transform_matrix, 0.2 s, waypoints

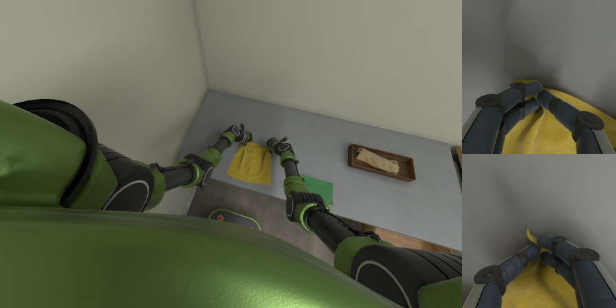R 622 -79 831, 29 1 -96, -59 -79 -19, 0, tips 0 -7 146, 12 6 148, -12 7 147. L 620 93 832, 29 1 -96, 37 -92 11, 0, tips 0 6 145, 12 -6 146, -12 -6 147. Base. Head 18 66. Camera 92 18 1804, 39 13 -91, 30 -95 0
right matrix: 0.752 -0.590 0.294 0.622 -0.618 -0.786 0.006 -0.079 0.227 -0.186 -0.956 0.831; gripper: 0.000; thumb: 0.000 -0.007 0.146; index: 0.012 0.006 0.148; middle: -0.012 0.007 0.147
left matrix: 0.882 0.372 0.289 0.620 0.387 -0.922 0.005 0.093 0.269 0.107 -0.957 0.832; gripper: 0.000; thumb: 0.000 0.006 0.145; index: 0.012 -0.006 0.146; middle: -0.012 -0.006 0.147
base: 0.000 0.000 0.000
head: 0.310 1.145

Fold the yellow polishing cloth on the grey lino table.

right matrix: 0.752 -0.590 0.294 0.624 -0.618 -0.786 0.006 -0.082 0.227 -0.186 -0.956 0.830; gripper: 0.008; thumb: 0.000 -0.018 0.145; index: 0.012 0.017 0.147; middle: -0.012 0.018 0.147
left matrix: 0.882 0.372 0.289 0.621 0.387 -0.922 0.005 0.096 0.269 0.107 -0.957 0.830; gripper: 0.010; thumb: 0.000 0.018 0.145; index: 0.012 -0.019 0.146; middle: -0.012 -0.018 0.146
